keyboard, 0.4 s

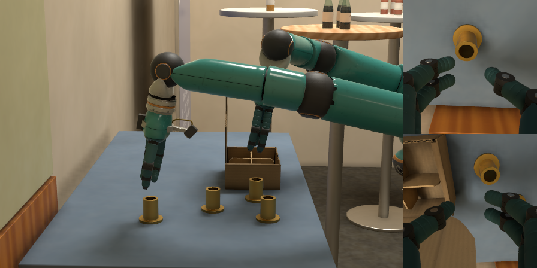R 128 379 1541, -20 98 1, -6 0 -100, 34, tips 0 -26 146, 12 25 147, -12 25 147. L -113 412 1362, -19 98 1, -5 0 -100, 34, tips 0 26 146, 12 -25 146, -12 -25 146. Base. Camera 510, 0 23 97, 100 0 0

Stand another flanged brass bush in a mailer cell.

R> d4 f24 s30
